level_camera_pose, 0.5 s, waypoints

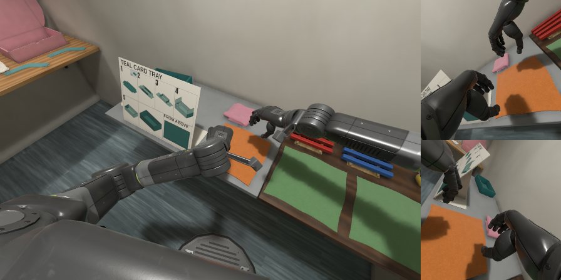R 182 487 429, -13 97 21, -54 -24 81, 47, tips 15 16 124, 21 78 126, 4 78 125, -13 79 122, -27 81 109. L 44 488 345, -1 97 26, -27 24 -93, 40, tips 15 -19 124, 21 -74 125, 4 -74 125, -13 -75 122, -28 -77 109. Base. Head 14 52. Camera 1442, 0 79 61, 100 0 0
R546622357487597521446476581047t500500500i500500500m500500500r500500500l500500500 L511622336499597526473524407040t500500500i500500500m500500500r500500500l500500500 B500500500 E500500

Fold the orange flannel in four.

R546622358487597520447476581047r500501500 L512622337498597525473524407040 B476516487
